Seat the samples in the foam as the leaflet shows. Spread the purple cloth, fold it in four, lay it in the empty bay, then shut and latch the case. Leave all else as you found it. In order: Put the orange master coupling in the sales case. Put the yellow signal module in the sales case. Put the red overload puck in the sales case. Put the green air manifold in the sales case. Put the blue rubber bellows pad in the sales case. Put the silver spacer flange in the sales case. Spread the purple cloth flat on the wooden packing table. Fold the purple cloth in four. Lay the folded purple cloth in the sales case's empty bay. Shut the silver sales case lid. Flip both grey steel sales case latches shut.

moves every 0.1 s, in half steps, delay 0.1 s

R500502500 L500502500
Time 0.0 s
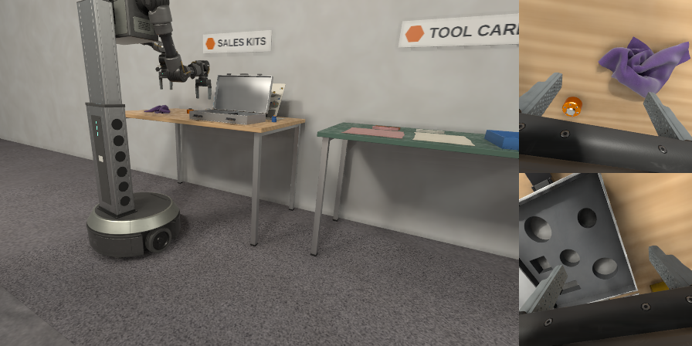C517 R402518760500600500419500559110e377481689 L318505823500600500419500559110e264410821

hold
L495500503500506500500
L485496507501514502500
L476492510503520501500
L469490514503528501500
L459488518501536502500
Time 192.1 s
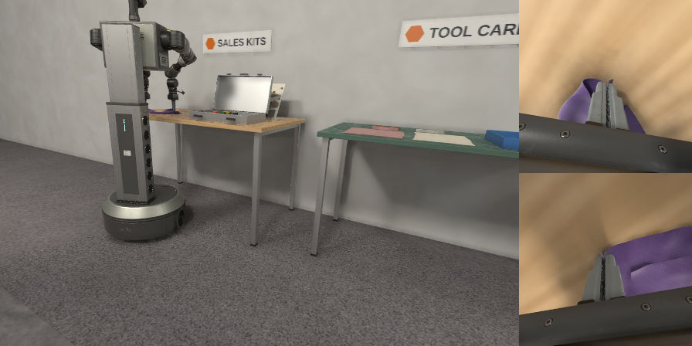C517 R322544857501600499558498419003e363440829 L273544823501600499505501600002e222444841

R519396463492524496500 L496400488492502500500
R521402457490524494500e538428499 L498402488490502500500
R525410447488524494500e532426493 L498408486486502500500
R526412437486526494500e532420489 L498410486486502500500
R528414429484526494500e534422485 L498414484484502500500
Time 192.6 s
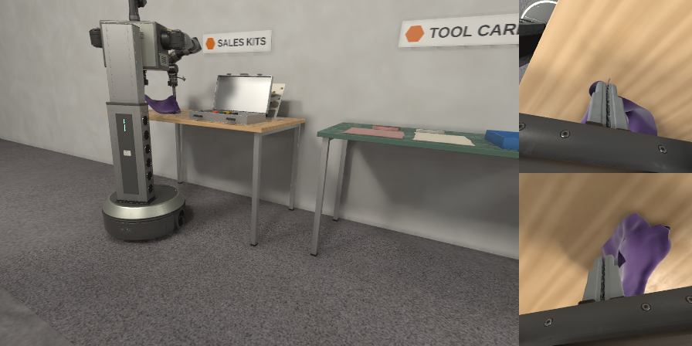C517 R327517847504600492540491409002e374421829 L272517820502600491507508599002e218422841

R528410429484526494500e534418481 L502412484484502500500
R528414427484526494500e537426477 L502416484484502500500
R528416429484526496500e543432473 L500418484484502500500
R526416429482526496500e543428467 L500418484484502500500
R526416427482526496500e547432465 L502418482484504502500
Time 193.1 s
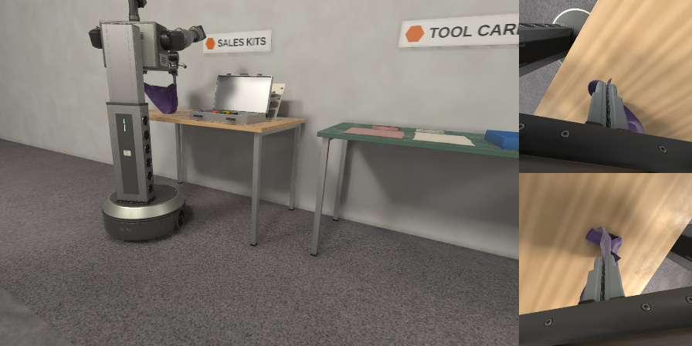C517 R334494828505598479517478404002e384402824 L272494816502598478508522597002e213405837

R524420421482524498500e555450465 L503422478482504504500
R524424415480524501500e561466464 L505426476480502505500
R524432409476522501500e565480466 L509434470478502507500
R520440413476520503500e563486466 L511444468478504509500
R513464444482512502500 L507468480484502506500
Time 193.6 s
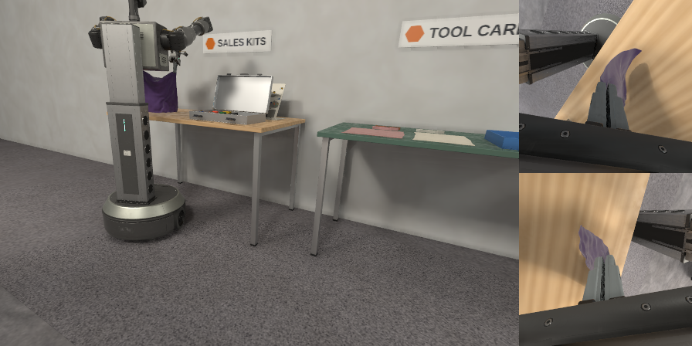C517 R340473807499593463496463407002e399390814 L273473810498593463510537592002e212392832

R505488478 L504490494
R498500496
L496504502
hold
hold
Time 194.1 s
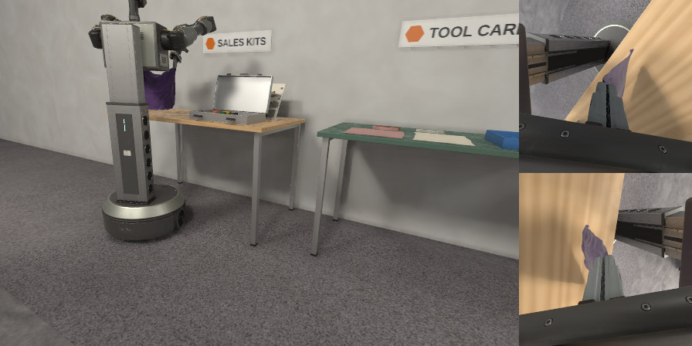C517 R341469800496590456492456411002e404389812 L274468807495590456509544589002e215390832

R504502498500502500500 L504500496
R504502498
hold
hold
hold
